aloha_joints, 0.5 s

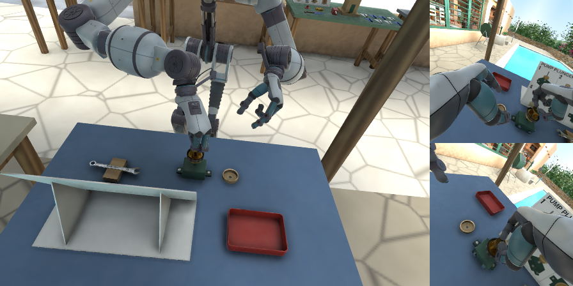R joints 87 18 -80 95 43 -68 44, 714 171 137, 1 -2 -100, 82 57 -1, 0, tips 24 42 133, 27 70 135, 9 54 83. L joints 8 33 10 137 22 -65 82, 587 313 204, 54 -54 -64, -71 -70 -1, 36, tips 21 -19 153, 21 -97 154, 8 -54 93. Torso joints 505. Camera 1274 306 716, -71 -10 -69, -23 97 10
[0.138, 0.583, 0.171, 2.396, 0.389, -1.141, 1.432, 0.31, 0.021, -0.019, 0.153, 0.021, -0.097, 0.154, 0.008, -0.054, 0.093, 1.518, 0.310, -1.401, 1.663, 0.755, -1.180, 0.768, 0.00, 0.024, 0.042, 0.133, 0.027, 0.070, 0.135, 0.009, 0.054, 0.083, 0.505]

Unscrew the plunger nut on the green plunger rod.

[0.140, 0.583, 0.170, 2.396, 0.388, -1.143, 1.433, 0.31, 0.022, -0.019, 0.153, 0.021, -0.097, 0.154, 0.008, -0.054, 0.093, 1.578, 0.323, -1.417, 1.478, 1.410, -0.961, -0.285, 0.00, 0.025, 0.048, 0.131, 0.028, 0.064, 0.132, 0.009, 0.055, 0.079, 0.505]
